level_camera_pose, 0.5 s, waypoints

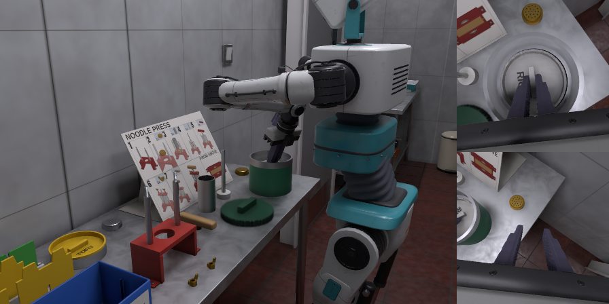R 189 358 1609, -47 88 3, 5 0 100, 40. L 151 471 1382, -24 91 33, 81 0 59, 11. Base. Camera 564, 0 29 96, 100 1 0
R547589652453588503505500600040 L538618596476591533581500559011 B500500500

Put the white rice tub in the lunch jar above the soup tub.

L538618595476591533581500559024 B499500500
